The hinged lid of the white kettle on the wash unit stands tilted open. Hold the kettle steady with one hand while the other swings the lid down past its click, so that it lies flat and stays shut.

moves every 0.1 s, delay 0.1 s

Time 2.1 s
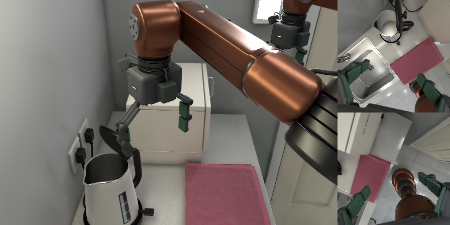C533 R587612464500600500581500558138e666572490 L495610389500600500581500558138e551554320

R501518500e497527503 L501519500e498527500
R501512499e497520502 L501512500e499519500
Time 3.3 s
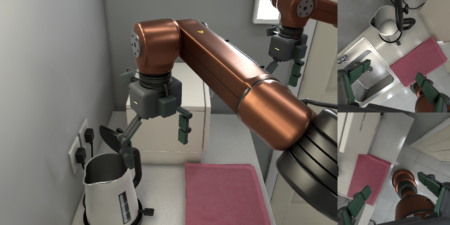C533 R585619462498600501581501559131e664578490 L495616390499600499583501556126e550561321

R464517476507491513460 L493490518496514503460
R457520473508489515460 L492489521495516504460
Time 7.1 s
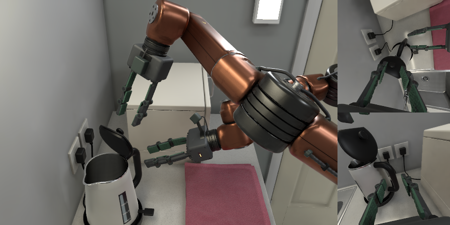C533 R489659435408538510509497600050e630610457 L475614427462592489578526443043e544568357

R476510501 L490520496
R477509501500499501500 L491519496
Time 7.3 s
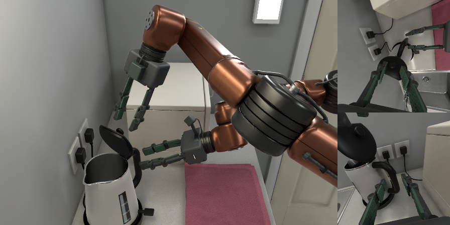C533 R484662435408538510509497600050e627615450 L473619426462592489578526443043e543569356

R479507501 L493518497500499500500
R484506502 L495513498
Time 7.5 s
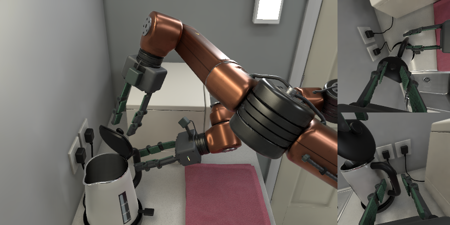C533 R481663435408538509509497600050e626617446 L472621425462592489578526443043e543570356

R490505502500500501466 L497509499500500500474
R496506500501500500500
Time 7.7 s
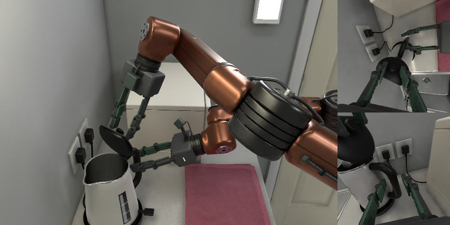C533 R478664435408538509508497600050e625624438 L470624425462592489579525444043e542571356

R498504499 L500502500
R498500501500500501500 L500501500
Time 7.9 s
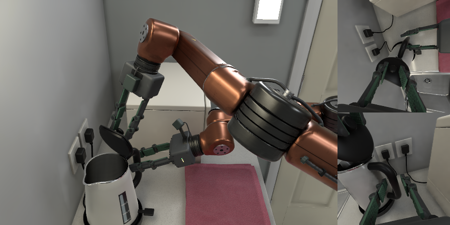C533 R478665435408538509508496600037e624625435 L470624425462592489578525443029e542571356

R498497502
hold
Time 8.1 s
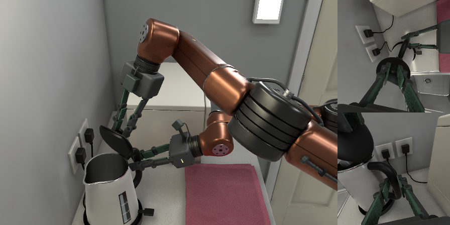C533 R477665436408538509508497600023e624626434 L470624425462592489578526443023e542571356

hold
R500498501 L502501500500500500492
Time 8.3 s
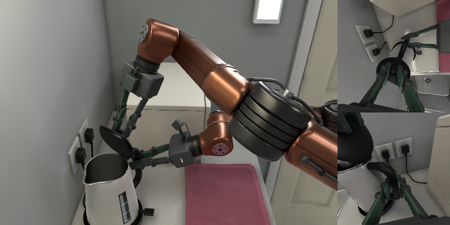C533 R477665436408538509508497600022e624626433 L470624425462592489578526443022e542571356

hold
R500498501500500501490
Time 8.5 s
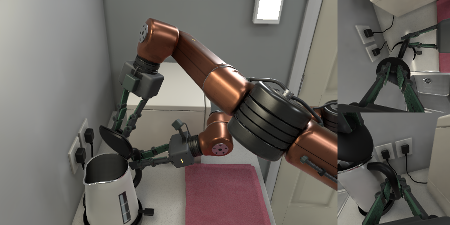C533 R477665436408538509508497600022e624626433 L470624425462592489578526444022e542571356

hold
L502501499500500500504
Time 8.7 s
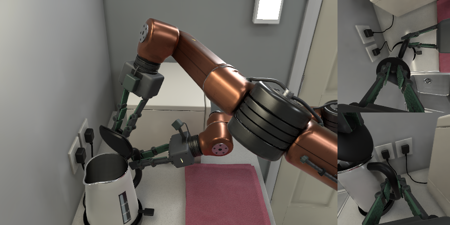C533 R477665436408538509508497600022e624626434 L470624425462592489578526444022e542571356

hold
hold
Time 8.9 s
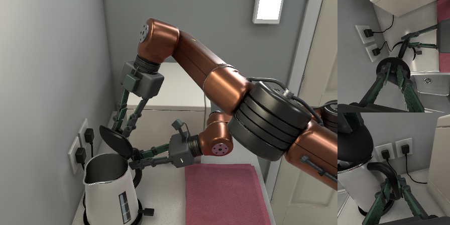C533 R477664436408538509508497600022e624626434 L470624425462592489578526444022e542571356

L499501496502500499500
L495502491503501498500
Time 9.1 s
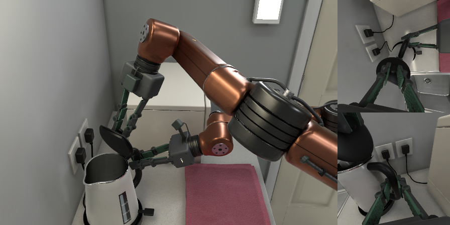C533 R477664436408538509508497600022e624626434 L470624425462592489579526444022e542571356

L490503484505502496500
L486506477506503496500e497500477
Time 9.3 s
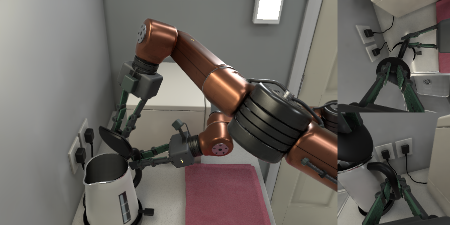C533 R477664436408538509508497600022e624626433 L469624423464593492579526444022e541571353

L484509475507503495500e497501474
L485512475508503495500e497501474
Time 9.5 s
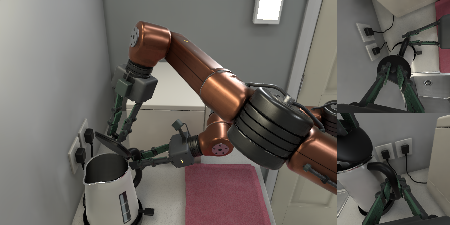C533 R477665436408538509508497600022e624626433 L467625420466594496579526444022e541572351

L487515478508503495500e497502477
L489516481507503495500e498503480
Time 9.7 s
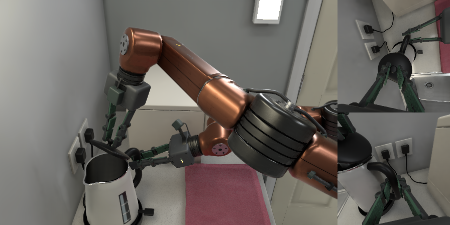C533 R477664436408538509508496600022e624626434 L463628415470595502579526444022e540572345

L491517484506503496500e498503484
L492518486506503496500e499502487
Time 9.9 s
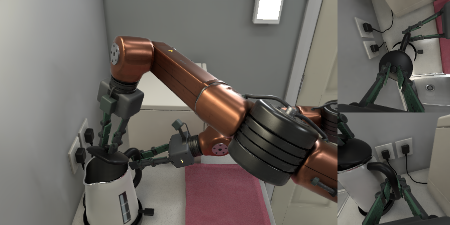C533 R477665436408538508508496600022e624626434 L462630413472596505579526444022e540572344

R501497501 L494518488505503496500
L495517490505502496500
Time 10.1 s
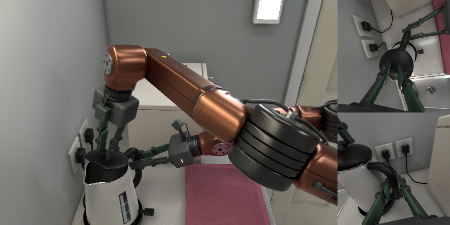C533 R477664436408538509508496600022e624626434 L460633411475596510579526444022e540573340

L497516493504502497500e499502494
L499517494503501498500e499500496
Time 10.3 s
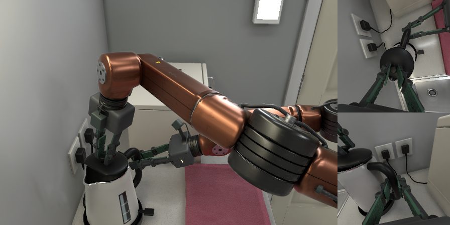C533 R477665436408538509508496600022e624626434 L459635410477596513579526444022e540573340

L500516496
L501515497500501499500
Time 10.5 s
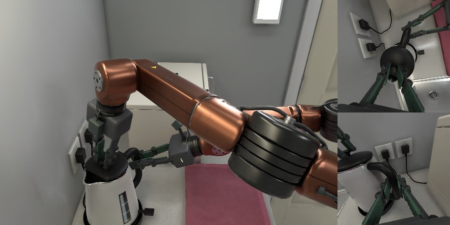C533 R477665436408538509508496600022e624626434 L458638409478596516578527444022e540573339

L502516498
L501517498
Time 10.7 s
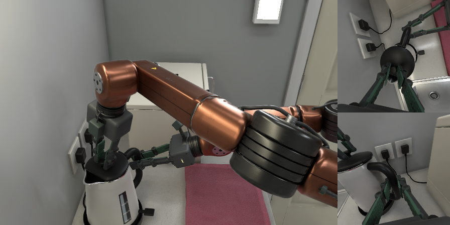C533 R477665436408538510509496600022e624626433 L459638409478596516578527444021e540573338

hold
hold
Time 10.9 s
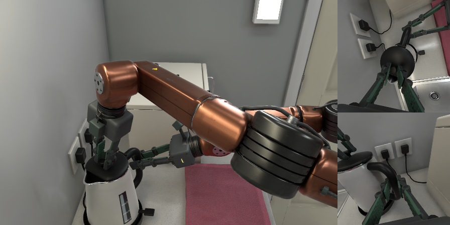C533 R478665436408538510509496600022e624626433 L459638409477596516578528444021e540573338

L501509497
R498497501500499501524 L501502497499500498522
L501501498
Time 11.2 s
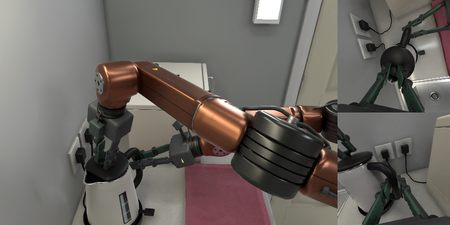C533 R477665436408538510509496600022e624626434 L459638409477596516578528444021e540573338

L501501498499500498500
R501500499 L501499499
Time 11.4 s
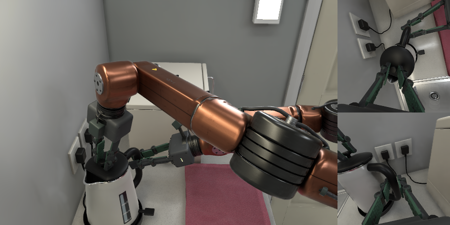C533 R477664436408537509508496600031e624626434 L459638409478596516578527444030e540573338

hold
R501501500
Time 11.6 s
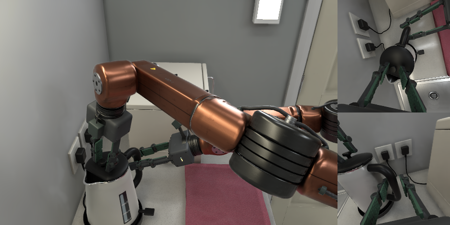C533 R477664436408537509508496600046e624626434 L459638409479596516578526444043e540573339

R501499499 L501499499
R505496498 L502493498
